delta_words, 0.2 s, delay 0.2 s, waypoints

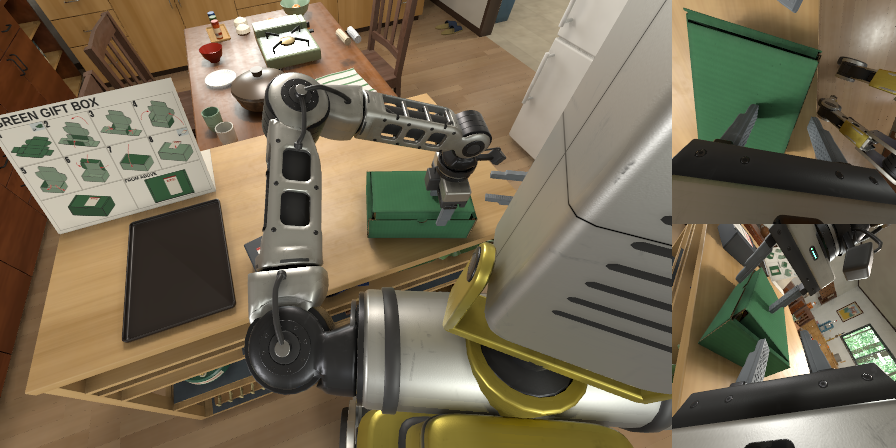R 320 535 469, -94 13 32, 0 -93 36, 45. L 199 557 438, 0 100 7, 0 7 -100, 70. Base. Camera 662, -4 81 58, 100 5 0

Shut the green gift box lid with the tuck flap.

R left 1 tipaway 0 L down 11 away 1 tipnear 12 close 1 B500500500
